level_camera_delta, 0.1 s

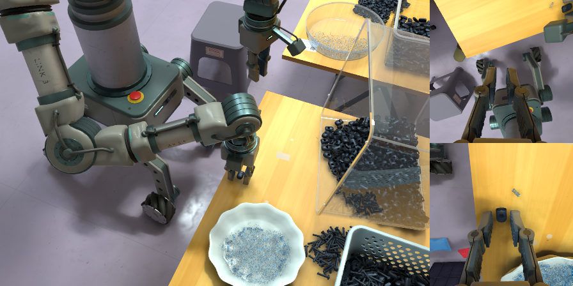R 31 826 506, 0 100 1, 94 0 -33, 25. L 76 668 682, 1 100 -2, -72 0 -70, 14. Camera 841, -2 81 59, 100 3 0

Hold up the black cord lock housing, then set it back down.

R500501500 L500500500
